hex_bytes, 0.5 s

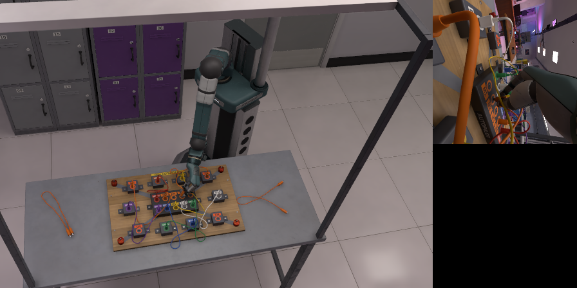R 29 1781 1171, -52 78 -36, 39 -15 -91, 0, tips 12 37 126, 17 58 127, 7 45 64. Base. Camera 1846, 8 77 63, 100 -10 0

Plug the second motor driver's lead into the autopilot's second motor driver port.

8027FB826800800800FFF8008008007FC7F47F48008007F0800800800
